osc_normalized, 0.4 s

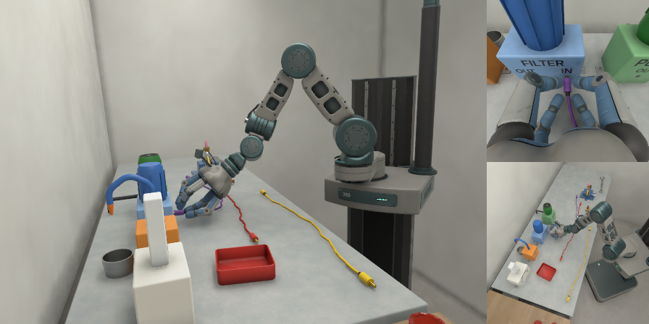R 546 -365 52, 63 -51 -59, -77 -29 -57, 30, tips 0 -24 157, 25 0 158, 0 24 158, -25 0 157. Base. Camera 1236 365 391, -79 -58 -21, -58 81 -6

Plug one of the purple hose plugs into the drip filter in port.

[0.000, 0.000, 0.000, 0.000, 0.000, 0.000, 0.80, 0.000, 0.043, -0.003, -0.052, 0.000, 0.002, 0.000, -0.054, 0.001, 0.055, 0.000, -0.003, 0.000, 0.000, 0.000]
